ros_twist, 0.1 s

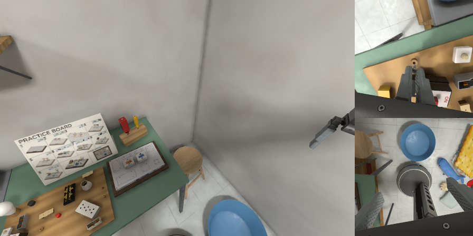R 311 -399 545, 0 0 -100, -64 -76 0, 110. L 131 745 60, 0 0 -100, 100 3 0, 8. Base. Head 1 43. Camera 134 2 834, 73 1 -69, 1 -100 0

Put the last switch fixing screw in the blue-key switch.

right_twist: {linear: {x: 0.000, y: 0.000, z: 0.000}, angular: {x: 0.00, y: 0.00, z: 0.00}}
right_gripper: {position: 0.110}
left_twist: {linear: {x: 0.041, y: -0.042, z: 0.186}, angular: {x: 0.02, y: -0.01, z: 0.19}}
left_gripper: {position: 0.005}
cmd_vel: {linear: {x: 0.000, y: 0.000}, angular: {z: 0.00}}
head: {pan: 0.00, tilt: 0.00}
